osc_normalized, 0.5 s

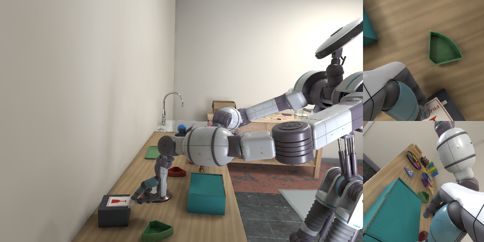R 654 21 159, 39 7 -92, 25 95 18, 36, tips 22 19 153, 21 97 155, 8 54 93. L 952 244 84, 86 5 -50, 50 3 86, 0, tips 22 -48 153, 25 -64 155, 9 -55 85. Base. Camera 829 1202 598, -5 -98 -20, -100 4 3

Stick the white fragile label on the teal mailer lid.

[0.141, -0.022, 0.073, 0.309, 0.173, -0.202, 0.48, 0.000, 0.008, 0.000, -0.001, -0.011, 0.000, 0.000, 0.002, -0.006, -0.002, -0.001, 0.313, 0.000, 0.000, 0.000, 1.00, 0.000, 0.000, 0.000, 0.000, 0.000, 0.000, 0.000, -0.004, -0.031, 0.000, 0.000, 0.000]
